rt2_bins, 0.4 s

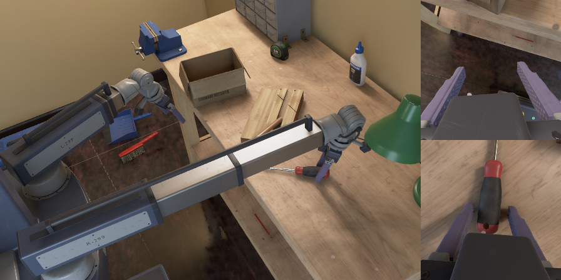R 812 -149 17, -26 22 -94, 64 76 0, 52. L 525 360 19, 33 13 -93, 37 -93 0, 80. Camera 246 -968 1138, 21 70 -69, 90 -42 -15

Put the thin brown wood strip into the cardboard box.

0 129 128 158 129 129 128 90 127 128 158 129 126 128 0
